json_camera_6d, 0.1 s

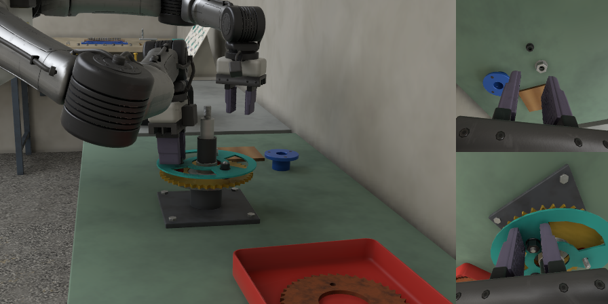R -102 6 1134, 4 97 25, 20 -26 95, 23. L 26 -96 1310, -3 96 27, -95 -11 30, 30. Base. Camera 418, 3 -96 -27
{"right": {"position": [-0.102, 0.006, 1.134], "rotation": [-0.979, -0.010, 0.204, 0.200, -0.256, 0.946], "gripper": 0.023}, "left": {"position": [0.026, -0.096, 1.310], "rotation": [-0.319, 0.245, -0.915, -0.947, -0.110, 0.301], "gripper": 0.030}, "base": [0.000, 0.000, 0.000]}

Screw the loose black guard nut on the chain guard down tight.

{"right": {"position": [-0.102, 0.007, 1.128], "rotation": [-0.960, 0.117, -0.253, -0.275, -0.262, 0.925], "gripper": 0.023}, "left": {"position": [0.026, -0.096, 1.310], "rotation": [-0.319, 0.246, -0.915, -0.947, -0.110, 0.301], "gripper": 0.030}, "base": [0.000, 0.000, 0.000]}
